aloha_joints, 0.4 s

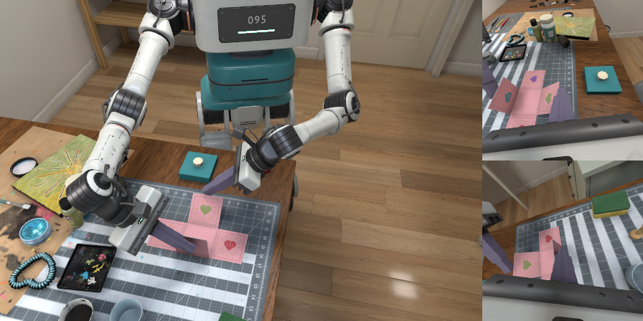R joints 63 22 -20 44 -115 99 -43, 624 -226 67, 5 58 -81, 75 -56 -35, 0. L joints 51 -1 -48 73 -108 80 -49, 460 -168 59, -14 -69 -71, -98 20 0, 0. Torso joints 269. Base. Camera 1038 -154 767, -69 8 -72, 13 99 -1
[0.888, -0.017, -0.833, 1.281, -1.891, 1.394, -0.863, 0.00, 1.094, 0.385, -0.355, 0.762, -2.006, 1.736, -0.757, 0.00, 0.269, 0.000, 0.000, 0.000]

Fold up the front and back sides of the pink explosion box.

[0.888, -0.015, -0.834, 1.286, -1.895, 1.390, -0.864, 0.00, 1.049, 0.389, -0.358, 0.791, -1.995, 1.732, -0.741, 0.00, 0.269, 0.000, 0.000, 0.000]
